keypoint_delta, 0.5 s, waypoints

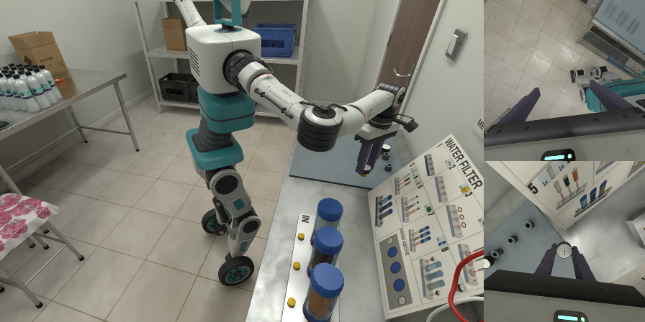R 400 540 676, -1 100 -1, -90 -1 -44, 38. L -18 257 1330, 0 100 0, 36 0 -93, 128. Base. Camera 633, -2 59 80, 100 3 0

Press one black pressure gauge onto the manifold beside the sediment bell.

R372474370492501487504500512 L500500500500500500500500500 B500500500
